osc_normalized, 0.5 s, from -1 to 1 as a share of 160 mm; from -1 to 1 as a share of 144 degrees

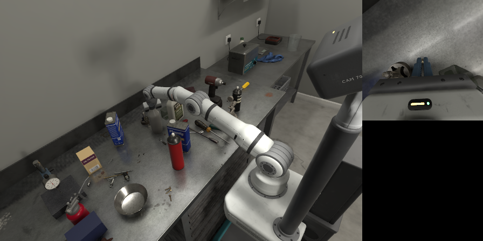R 875 -42 28, 28 -13 -95, -44 -90 -1, 6. Base. Camera -51 585 853, 56 -53 -64, -74 -66 -10

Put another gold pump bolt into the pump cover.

[-0.036, 0.000, 0.103, 0.001, 0.002, 0.000, 1.00, 0.000, 0.000, 0.000]
